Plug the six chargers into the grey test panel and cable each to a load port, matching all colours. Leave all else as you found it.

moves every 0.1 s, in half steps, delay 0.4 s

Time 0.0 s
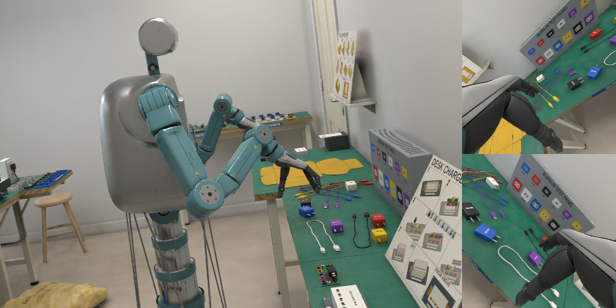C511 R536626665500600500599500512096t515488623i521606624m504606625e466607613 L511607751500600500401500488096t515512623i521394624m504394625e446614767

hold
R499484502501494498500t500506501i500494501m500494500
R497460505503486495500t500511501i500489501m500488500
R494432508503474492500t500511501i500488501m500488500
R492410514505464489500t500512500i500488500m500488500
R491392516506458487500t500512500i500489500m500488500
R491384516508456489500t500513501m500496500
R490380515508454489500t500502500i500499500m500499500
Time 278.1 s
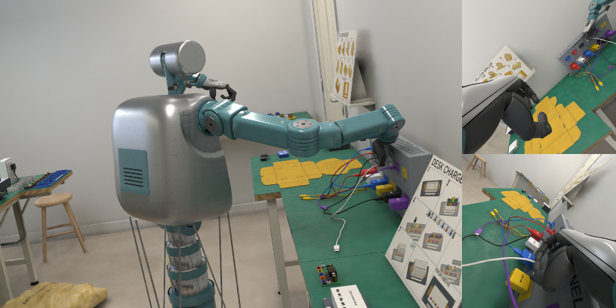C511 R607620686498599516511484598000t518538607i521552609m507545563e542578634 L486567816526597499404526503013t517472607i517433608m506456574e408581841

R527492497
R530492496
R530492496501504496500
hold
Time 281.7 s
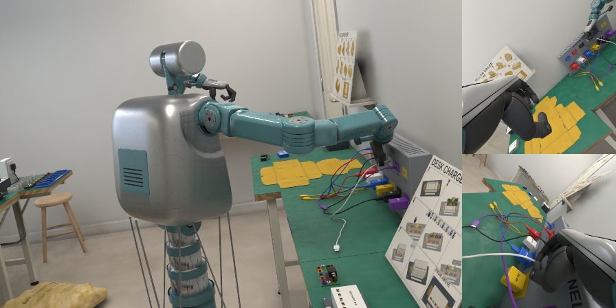C511 R607620686510598516508483598000t519538606i519552609m507545563e539575629 L486567816526597499404526503013t517472607i517433608m506456574e408581841

R496500499t501511494i502489492
Rt501507496i502492494m500500499
hold
hold
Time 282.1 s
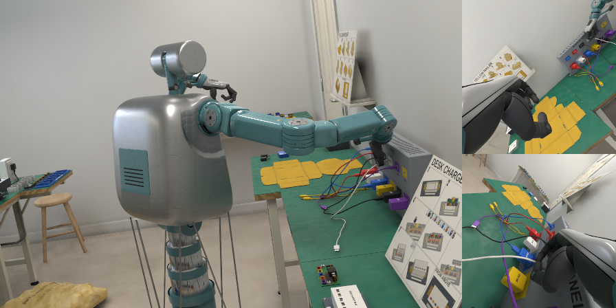C511 R607620686510598516508483598000t517538606i519552609m507545563e538575628 L486567816526597499403526503013t517472607i517433608m506456574e408581841

R500500500500498503500
R500500500499498504500
R500500500498500506500
R498502499500500507500
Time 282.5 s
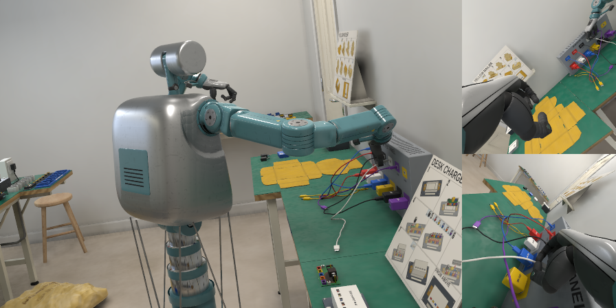C511 R606620686510598516508483598000t517538606i519552609m507545562e538576628 L486567816526597499403526503013t517472607i517433608m506456574e408581841

R498500499501500506500
R500500500501500506500
R499502502501500506500
R499502502501500506500
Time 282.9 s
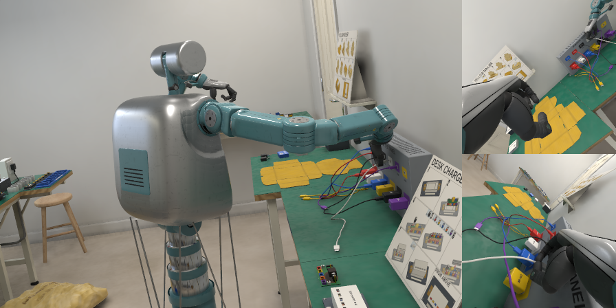C511 R606620686506599516508484598000t517538606i519552609m507545562e539574628 L486568816526597499403526503013t517472607i517433608m506456574e408581841

R498502499498500506500
R498500499498500506500
R500500500501500506500
R500502500501500506500
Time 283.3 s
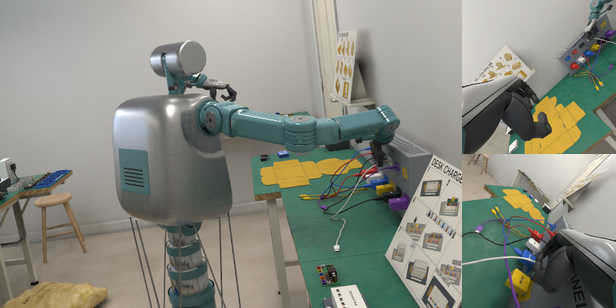C511 R605621686502599517509483598000t517538606i519552609m507545562e540574629 L486568816526597499403526503013t517472607i517433608m506456574e408581841

R502502501501500506500
R503502500499500504500
R503500500
R503500500499500502500
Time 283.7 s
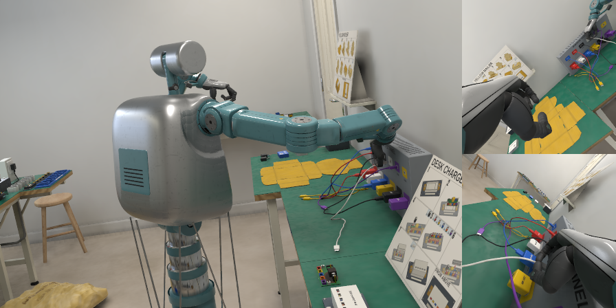C511 R605621686498599517510484598000t517538606i519552609m507545562e541575631 L486567816526597499403526503013t517472607i517433608m506456574e408581841

hold
R500500500
hold
hold
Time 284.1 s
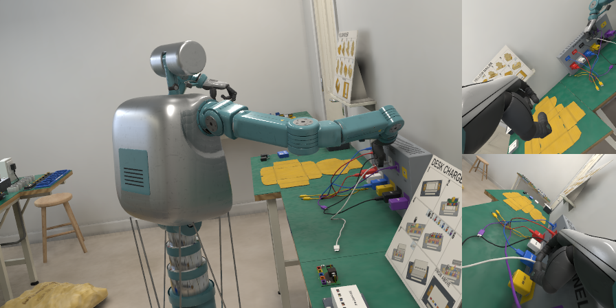C511 R606621686495599516510484598000t517538606i519552609m507545562e542577632 L486568816526597499403526503013t517472607i517433608m506456574e408581841

R502498501502500501500
R504498501503500500500
R504498501504500501500
R503498500
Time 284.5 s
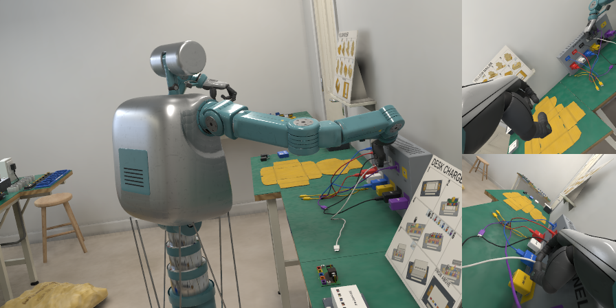C511 R606621686495599516510484598000t517538606i519552609m507545562e542577633 L486567816526597499403526503013t517472607i517433608m506456574e408581841

R503498500503500500500
R504498501503500500500
R507498500
Rt501509496i502491494m500500501
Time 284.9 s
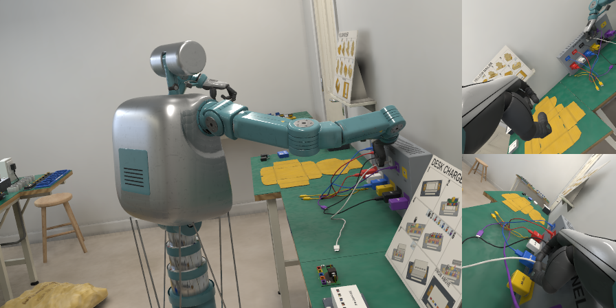C511 R606621686494598518510482598000t517538606i519552609m507545562e542578634 L486567816526597499403526503013t517472607i517433608m506456574e408581841

R508498499t501511495i502490493
R510498500t501512494i502489492
R511498498t502514493i503487491
R511498498t501515491i502486489
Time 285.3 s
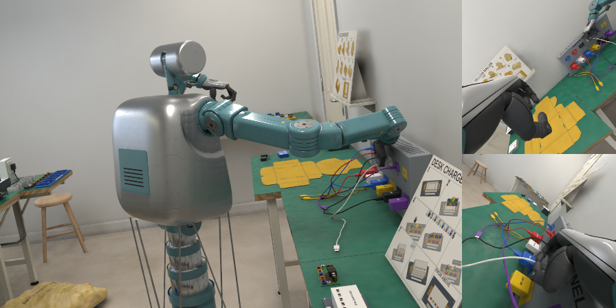C511 R607620686494598520510481598000t518538606i519552609m507545562e543579634 L486567816526597499403526503013t517472607i517433608m506456574e408581841

R511498498i502485489
hold
hold
R514496498501502488500
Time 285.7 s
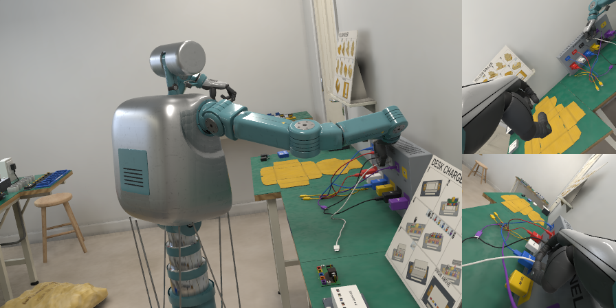C511 R607620686494598520510481598000t519538607i520552609m507545563e543579636 L486567816526597499404526503013t517472607i517433608m506456574e408581841

R517494497501502478500
R520492497500502476500
R522490496501502478500e490482483
R525492496e498490496
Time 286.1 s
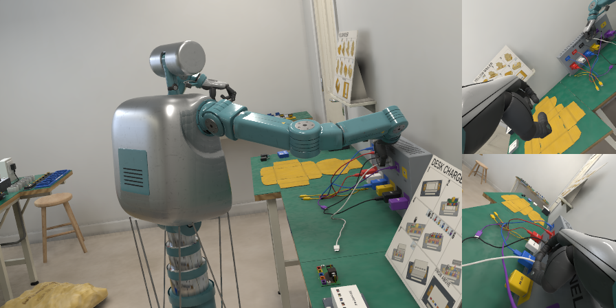C511 R607621686495598520510481598000t519538607i520552609m507545563e544579636 L486567816526597499404526503013t517472607i517433608m506456574e408581841

R522494496e505498506
R525494496e506502509
R522496496
R515496496
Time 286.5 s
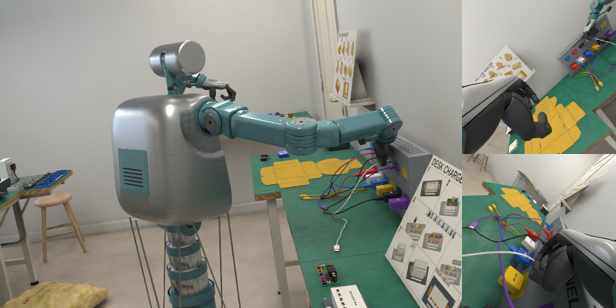C511 R609620686508598519506480598000t520538607i520552610m507545563e541576631 L486567816526597499404526503013t517472607i517433608m506456574e408581841

R510498497
R508498499
hold
hold
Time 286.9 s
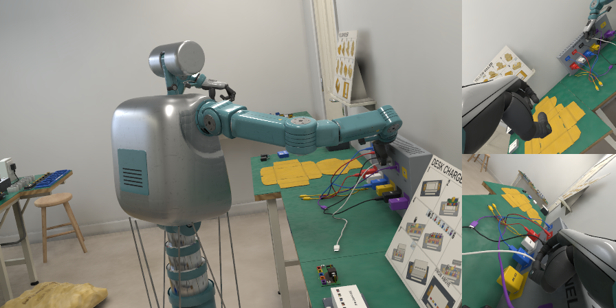C511 R609620686509598519506480598000t520538606i520552609m507545563e541576631 L485567816526596499404526503013t517472607i517433608m506456574e408581841

hold
Rt499509494i501491492m500499502
Rt498499499i499504496m500499506
Rt497490500i498513498m499499510
Rt497488501i497515499m499499509
Rt497488502i497514501
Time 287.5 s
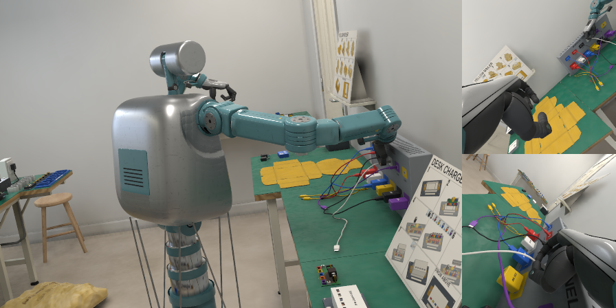C511 R609620686509598519507480598000t520538606i520552609m507545563e540575630 L486567816526597499404526503013t517472607i517433608m506456574e408581841

Rt499495500m500500502
Rt500499500i500501501
R497498500t500501499i500498500
R487490501t500501500e489494488
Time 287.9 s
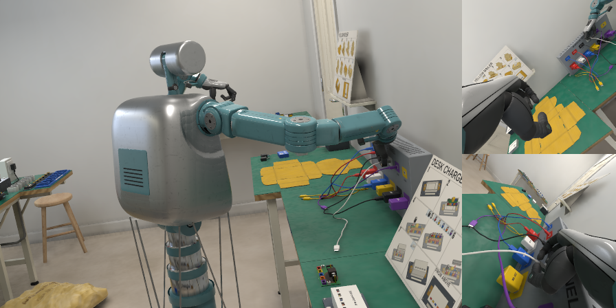C511 R610619686510598520507480598007t518531606i519561606m506543572e540575630 L486567816526597499404526503013t517472607i517433608m506456574e408581841

R474478502500502500500e477500477
R466472503498504499500e471516475
R454474502496516499500e456546472
R444476502491532499500e443564470
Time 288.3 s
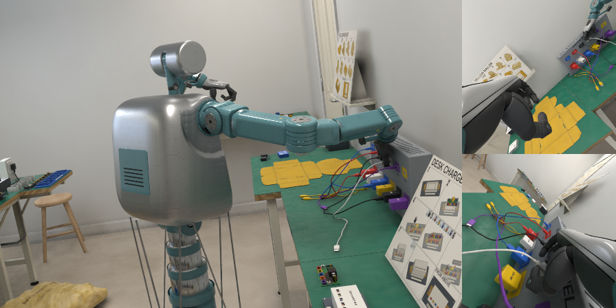C511 R610619686510598520507480598015t517526607i517568608m506543574e540574630 L486567816526597499403526503013t517472607i517433608m506456574e408581841

R438480501487544498500e437558471
R440486502483552496500
R442494503482556497500
R443500501482558497500
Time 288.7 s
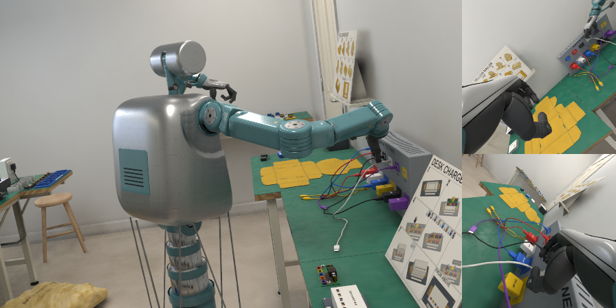C511 R603615687511598518512481597014t517527607i517567608m506543574e534578625 L486567816526597499403526503013t517472607i517433608m506456574e408581841

R443504494482558497500
R444510482483560496500
R448518466483558496500
R455532442483556496500
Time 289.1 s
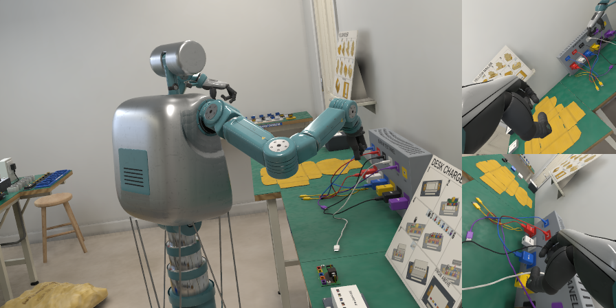C511 R591612686517599501546491589013t517527607i517567608m506543574e522588619 L486567816526597499403526503013t517472607i517433608m506456574e408581841

R464544419484552498500
R474554401487548498500
R477558391487544498500e415522485
R469558388487540498500e407516486
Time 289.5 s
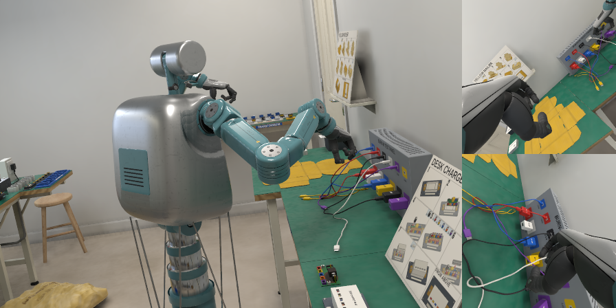C511 R579614682516597481578499562013t517527607i517567608m506543574e516590617 L486568816526597499403526503013t517472607i517433608m506456574e408581841

R457558391486540500500e405516492
R446558396485540497500e404514501
R444560399485540497500e408510506
R452560398487542498500e423510509
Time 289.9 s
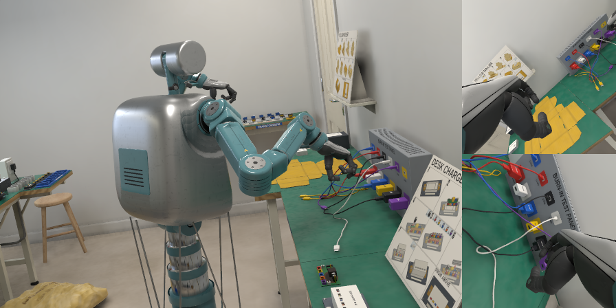C511 R572625662509594467595502531013t517527607i517567608m506543574e501596614 L486567816526597499403526503013t517472607i517433608m506456574e408581841

R463562403488538499500
R473568420491530499500
R483570444493520500500
R492564473496510499500
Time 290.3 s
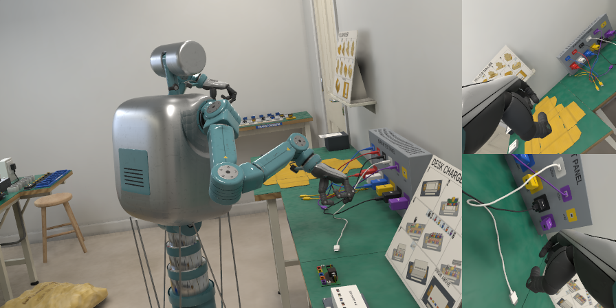C511 R561637639499590457600502502013t517527607i517567608m506543574e481599614 L486567816526597499403526503013t517472607i517433608m506456574e408581841

R497546493498504499500
R498522499
hold
R500500500
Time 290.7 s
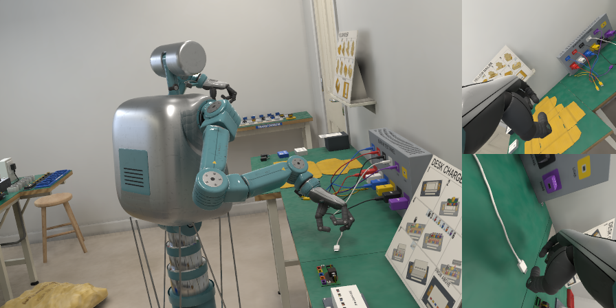C511 R555651621489587452598501479013t517527607i517567608m506543574e471602617 L486567816526597499403526503013t517472607i517433608m506456574e408581841

hold
R502504501
R502512501e506500499
R500520500497500500500
